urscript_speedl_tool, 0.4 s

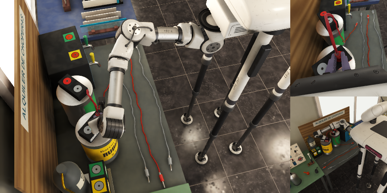R -184 1002 519, -35 74 58, 86 1 51, 16. Base. Camera 1305, 0 85 52, 100 0 0

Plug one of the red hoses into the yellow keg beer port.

speedl(in_tool([-0.004, -0.001, 0.007, 0.00, 0.00, 0.00]), a=5)
rq_move(255)
set_base([0.000, 0.000, 0.000])
